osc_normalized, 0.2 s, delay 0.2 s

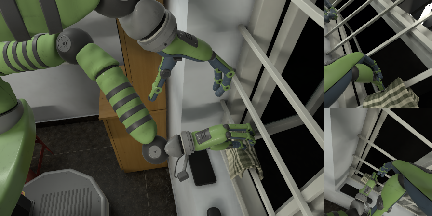R 695 -134 1280, 0 0 -100, 100 0 0, 118, tips 15 -28 141, 23 110 144, 6 110 144. L 873 -152 1063, 89 0 -46, -46 1 -89, 17, tips 15 -25 146, 23 -58 144, 6 -58 144. Camera 606 -461 1620, 8 65 -76, 99 -15 -3

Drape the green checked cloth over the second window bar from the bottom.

[0.000, 0.000, 0.000, 0.000, 0.000, 0.000, -1.00, 0.000, 0.000, 0.000, 0.000, 0.000, 0.000, 0.000, 0.000, 0.000, -0.014, 0.002, 0.000, 0.000, 0.000, 0.000, 0.64, 0.000, 0.000, 0.000, 0.000, 0.000, 0.000, 0.000, 0.000, 0.000]
